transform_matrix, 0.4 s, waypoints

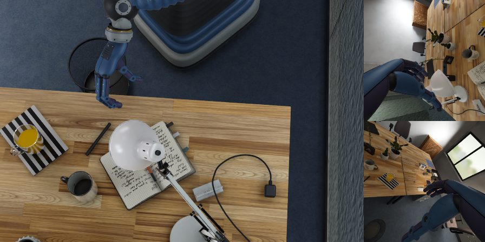R 628 84 1368, 0 0 -100, 100 0 0, 116, tips 15 -27 139, 23 111 142, 6 111 142, -11 111 137. L 710 603 1275, 0 51 -86, -99 -11 -7, 75, tips 15 6 142, 23 -84 142, 6 -85 142, -10 -85 137. Camera 927 1189 2709, -18 -28 -94, -77 64 -5
right matrix: 0.001 1.000 -0.002 0.628 1.000 -0.001 -0.002 0.084 -0.002 -0.002 -1.000 1.368; gripper: 0.116; thumb: 0.015 -0.027 0.139; index: 0.023 0.111 0.142; middle: 0.006 0.111 0.142; ring: -0.011 0.111 0.137
left matrix: 0.128 -0.992 0.002 0.710 -0.854 -0.109 0.508 0.603 -0.504 -0.067 -0.861 1.275; gripper: 0.075; thumb: 0.015 0.006 0.142; index: 0.023 -0.084 0.142; middle: 0.006 -0.085 0.142; ring: -0.010 -0.085 0.137

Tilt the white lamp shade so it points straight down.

right matrix: 0.000 1.000 -0.001 0.628 1.000 0.000 -0.001 0.084 -0.001 -0.001 -1.000 1.368
left matrix: 0.159 -0.987 0.029 0.767 -0.756 -0.103 0.647 0.606 -0.635 -0.125 -0.762 1.241; gripper: 0.067; thumb: 0.015 -0.003 0.144; index: 0.023 -0.080 0.142; middle: 0.006 -0.082 0.142; ring: -0.010 -0.084 0.137
